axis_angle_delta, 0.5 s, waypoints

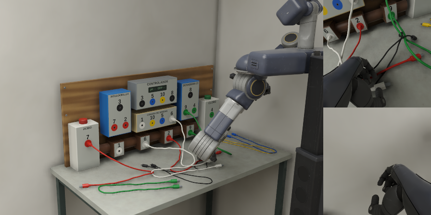R 497 -147 298, 33 -44 -84, 14 -85 50, 13, tips 17 27 106, 17 67 107, 6 43 74, -10 40 66, -21 39 59. L 424 188 11, 15 -32 -94, -91 -41 0, 14, tips 17 -27 107, 17 -68 108, 6 -44 74, -10 -41 66, -21 -39 60. Base. Camera -1180 1073 769, 90 -35 -26, -36 -93 1

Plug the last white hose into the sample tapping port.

right position: 0.0 -0.1 0.0; rotation: 0.95 -0.03 -0.31 0.3; gripper: 1.3; thumb: 0.0 0.0 0.0; index: 0.0 0.0 0.0; middle: 0.0 0.0 0.1; ring: 0.0 0.0 -0.1; little: 0.0 0.0 0.0
left position: -2.0 -0.1 3.1; rotation: -0.29 -0.96 0.03 0.9; thumb: 0.0 0.1 0.0; index: 0.0 0.1 0.0; middle: 0.0 0.0 0.0; ring: 0.0 0.0 0.0; little: 0.1 0.0 -0.1
base: 0.0 0.0 0.0
